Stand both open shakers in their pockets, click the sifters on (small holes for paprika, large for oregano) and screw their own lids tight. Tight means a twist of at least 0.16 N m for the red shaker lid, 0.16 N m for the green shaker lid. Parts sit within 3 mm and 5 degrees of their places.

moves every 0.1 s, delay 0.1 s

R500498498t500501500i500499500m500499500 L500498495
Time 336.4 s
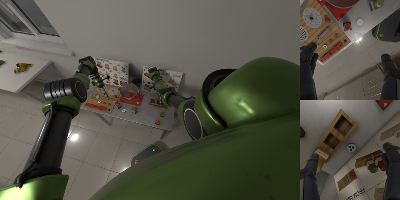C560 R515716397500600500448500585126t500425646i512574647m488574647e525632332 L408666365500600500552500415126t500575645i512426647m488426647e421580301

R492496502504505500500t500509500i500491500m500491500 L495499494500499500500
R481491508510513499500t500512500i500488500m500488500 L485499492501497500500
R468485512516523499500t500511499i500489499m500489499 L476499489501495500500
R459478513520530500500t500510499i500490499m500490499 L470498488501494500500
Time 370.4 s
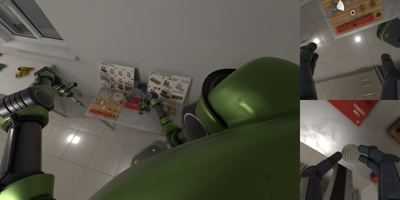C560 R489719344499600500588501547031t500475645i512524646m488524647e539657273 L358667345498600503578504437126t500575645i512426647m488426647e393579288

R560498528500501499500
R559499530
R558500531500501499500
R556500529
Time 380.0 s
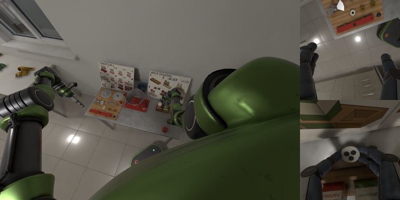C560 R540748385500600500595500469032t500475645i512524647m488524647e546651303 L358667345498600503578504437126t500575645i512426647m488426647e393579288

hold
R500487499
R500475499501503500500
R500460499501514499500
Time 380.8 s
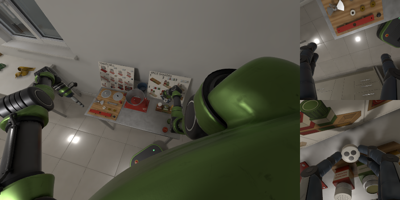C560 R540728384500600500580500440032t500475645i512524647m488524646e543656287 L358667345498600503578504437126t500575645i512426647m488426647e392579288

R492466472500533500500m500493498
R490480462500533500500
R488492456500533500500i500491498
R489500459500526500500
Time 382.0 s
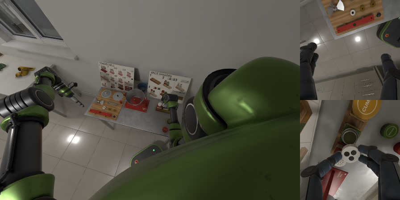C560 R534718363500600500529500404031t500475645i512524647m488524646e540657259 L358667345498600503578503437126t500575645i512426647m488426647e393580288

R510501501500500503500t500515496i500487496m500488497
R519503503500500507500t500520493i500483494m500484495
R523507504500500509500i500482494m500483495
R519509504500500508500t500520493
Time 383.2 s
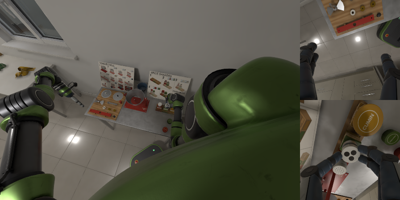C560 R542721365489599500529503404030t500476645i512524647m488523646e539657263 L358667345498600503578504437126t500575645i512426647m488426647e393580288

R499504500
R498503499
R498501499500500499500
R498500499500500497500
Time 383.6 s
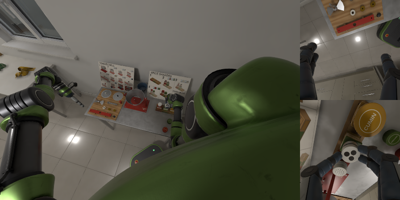C560 R542723365489599500529503404030t500476645i512524647m488523647e539657263 L358667345498600503578504437126t500575645i512426647m488426647e393580288

R498501499500500494500
R498502499500500493500
R499502499500500492500
R499503499500500493500
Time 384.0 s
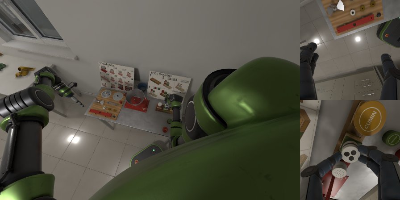C560 R541723365495600499529501404030t500476645i512524647m488523647e540657263 L358667345498600503578504437126t500575645i512426647m488426647e393580288

R500504499500500495500
R500505499
R500505499
R500505499
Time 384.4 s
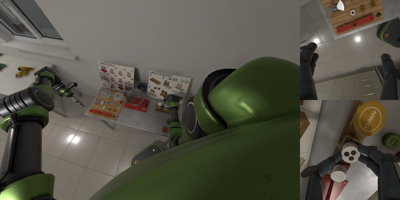C560 R541725365502600499529499404030t500476645i512524646m488523646e540657263 L358667345498600503578504437126t500575645i512426647m488426647e393580288

Rt500516495i500486496m500486496
Rt500518494i500484495m500485495
R501501499t500520492i500482494m500483494
R501499499
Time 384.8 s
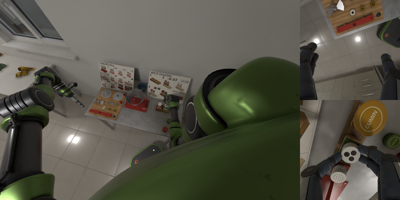C560 R541725366502600500529499404030t500476645i512523646m488523646e540657263 L358667345498600503578504437126t500575645i512426647m488426647e393580289

R501496499t500520493
R500494499
R500494499t500516496i500486496m500487496
Rt500514496i500487496m500488496
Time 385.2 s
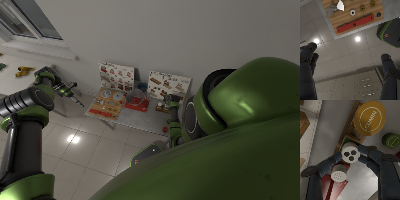C560 R541724365502600499529499404030t500476645i512523646m488523646e540657262 L358667345498600503578503437126t500575645i512426647m488426647e393580288

hold
hold
R501502499
R501505499
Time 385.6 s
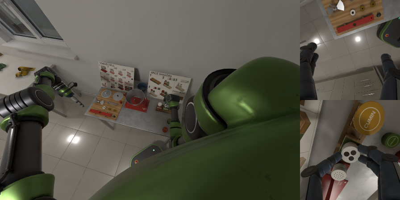C560 R541724365502600499529499404030t500475645i512523646m488523646e540657263 L358667345498600503578504437126t500575645i512426647m488426647e393580288

hold
hold
hold
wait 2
R501501499
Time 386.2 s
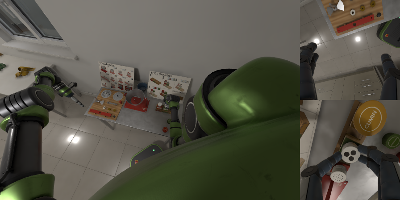C560 R541725365502600499529499404030t500475645i512523646m488523646e540657263 L358667345498600503578504437126t500575645i512426647m488426647e393580288

hold
R501501499
Rt500517495i500486496m500487496
Rt500519493i500484495m500485495
Rt500521492i500483494m500484494
Rm500484495
Rt500510497i500491498m500491498
R501499499t500499500i500500501m500499500
R501498499t500498500i500501500m500501500
R501498499t500497500i500503500m500503500
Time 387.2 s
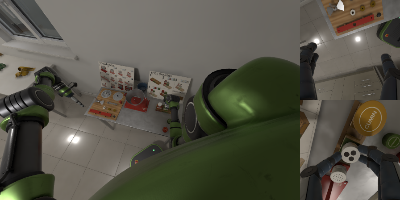C560 R541725365502600499529499404033t500474645i512524647m488524646e540657263 L358667345498600503578504437126t500575645i512426647m488426647e393580288

R501494499t500497500i500504499m500504500
R500488499t500493500i500508500m500508500
R500483499t500488500i500513500m500513500
R500482499
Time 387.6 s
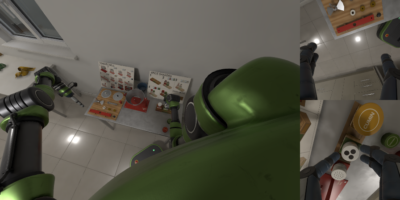C560 R541722365502600499529499404044t500469645i512530647m488530647e540657262 L358667345498600503578504437126t500575645i512426647m488426647e393580288

R500485499
hold
hold
Rt500499501
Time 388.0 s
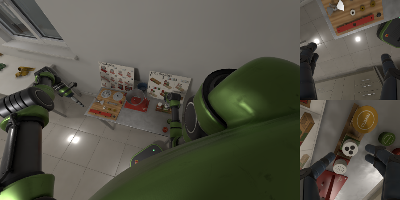C560 R541718365502600499529499404062t500460645i512539647m488539646e540657262 L358667345498600503578504437126t500575645i512426647m488426647e393580288

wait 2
B497503500
R501499499 B488511500
B477521500
B467529500
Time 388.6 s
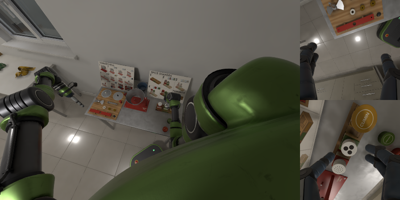C560 R541718364502600499529498404062t500459646i512539647m488539646e539657259 L358667344497600502578503437126t500575645i512426647m488426647e392579286

B462534500
B461535500
B465531500
B474523500
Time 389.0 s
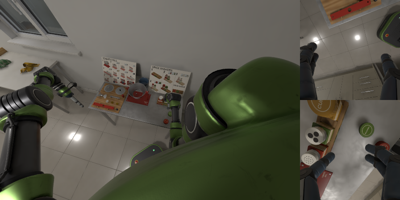C560 R541717365502600500529499404062t500459646i512539647m488539646e540657262 L358666345498600503578504437126t500575645i512426647m488426647e392578289

B486513500
hold
hold
hold
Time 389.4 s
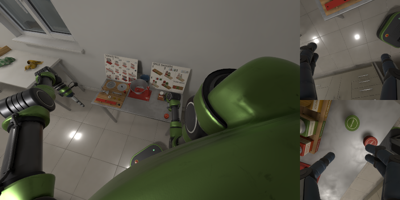C560 R541717367502600500529499404062t500459646i512539647m488539646e540657265 L359666347498600503578504437126t500575645i512426647m488426647e394581291

hold
hold
hold
hold
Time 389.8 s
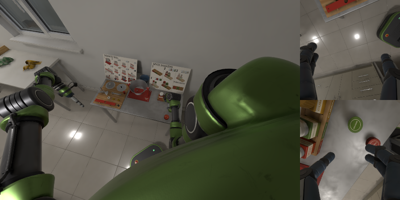C560 R541718364502600499529499404062t500459646i512539647m488539646e540657261 L358667345497600502578503437126t500575645i512426647m488426647e392579287

hold
hold
hold
hold
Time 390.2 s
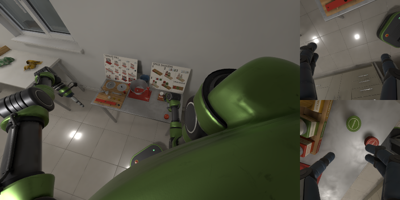C560 R541718365502600499529499404062t500459646i512539647m488539646e540657262 L358667345498600503578503437126t500575645i512426647m488426647e393580288

hold
R506507498500490500500
R512516498499480500500
R518525499498471500500
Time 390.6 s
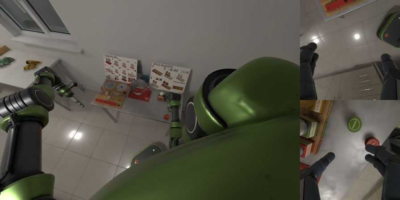C560 R542718365502600499532499405062t500459646i512539647m488539646e540657262 L358667345498600503578504437126t500575645i512426647m488426647e393579288

R521528499498467500500
R523530499498465500500
R523529499499465500500
R520526498499470500500
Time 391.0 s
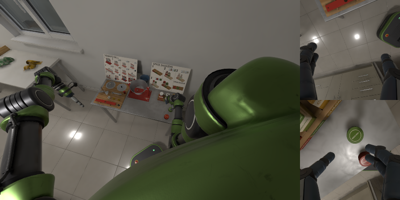C560 R548728364503600497566496425062t500459646i512539647m488539646e540657269 L358667345498600503578504437126t500575645i512426647m488426647e393580288

R516521498499477500500
R510512498500487500500
R505505499
hold
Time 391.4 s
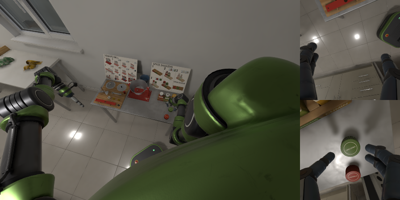C560 R554737364504600498586495448062t500459646i512539647m488539646e542657277 L358667345498600503578504437126t500575645i512426647m488426647e392580288

hold
hold
R500507499500500499500t500505500i500495500m500495500
R500514499
R500518499t500505500i500495500m500495500
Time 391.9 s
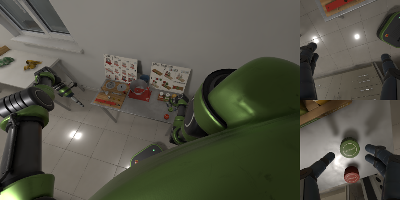C560 R555738364504600498586495449061t500460646i512538647m488538647e543657277 L358667345498600503578504437126t500575645i512426647m488426647e393580288

R500516500t500505500i500495500m500495500
R500510500500500500500t500505500i500495500m500495500
R500504499t500506500i500495500m500495500
Rt500506500i500495500m500495500
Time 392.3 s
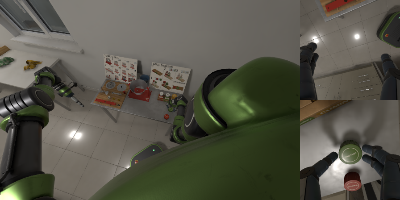C560 R555744364505600497586495449046t500468646i512531647m488531647e543657279 L358667345498600503578504437126t500575645i512426647m488426647e392580288

Rt500501500i500495500m500499500
Rt500503499i500498500m500498500
Rt500507498i500496499m500495499
Rt500512497i500494498m500492498
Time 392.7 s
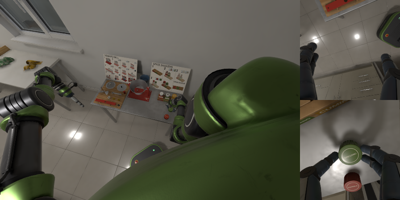C560 R555744364505600498586495449043t500469646i512529647m488530647e543657279 L358667345498600503578504437126t500575645i512426647m488426647e393580288

Ri500493498
Ri500492498m500491498
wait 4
R500499499
hold
hold
R499487501500498500500
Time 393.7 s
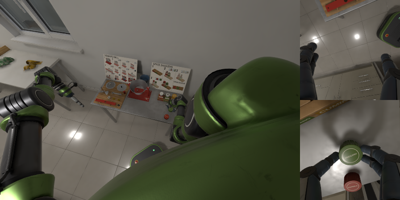C560 R555744364505600498586495449041t500471645i512529646m488530647e543657279 L358667345498600503578504437126t500575645i512426647m488426647e393580288

R499475505500495500500
R497462514500484500500
R495456524500473500500
R494454533499465500500
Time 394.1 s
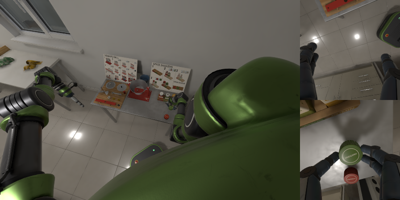C560 R554735368505600498592495460041t500471645i512529646m488530647e543657280 L358667345498600503578504437126t500575645i512426647m488426647e393580288

R493455539499462500500
R493460541499462500500
R493464539500465501500
R494475532500474501500
